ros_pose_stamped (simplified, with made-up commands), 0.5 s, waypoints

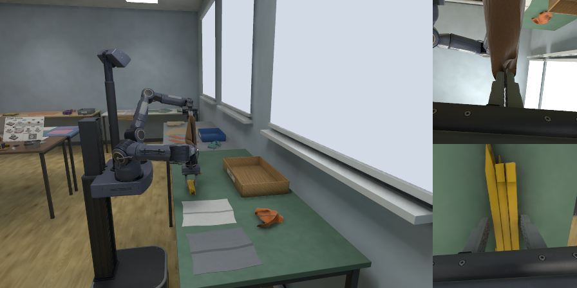R 419 -86 32, 0 0 -100, -100 -2 0, 46. L 453 243 414, 2 -95 -32, 100 2 -1, 2. Base. Camera 312 -1622 688, 17 95 -25, 99 -17 0
right_pose: {position: {x: 0.4186, y: -0.0863, z: 0.0320}, orientation: {x: 0.714, y: -0.700, z: 0.000, w: 0.003}}
right_gripper: {position: 0.0460}
left_pose: {position: {x: 0.4534, y: 0.2428, z: 0.4143}, orientation: {x: 0.568, y: 0.581, z: -0.410, w: 0.415}}
left_gripper: {position: 0.0021}
base: {forward: 0.0000, left: 0.0000, turn_left: 0.000}

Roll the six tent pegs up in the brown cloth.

right_pose: {position: {x: 0.4175, y: -0.0860, z: 0.0672}, orientation: {x: 0.714, y: -0.700, z: 0.000, w: 0.003}}
right_gripper: {position: 0.0490}
left_pose: {position: {x: 0.4534, y: 0.2429, z: 0.4144}, orientation: {x: 0.568, y: 0.581, z: -0.410, w: 0.414}}
left_gripper: {position: 0.0000}
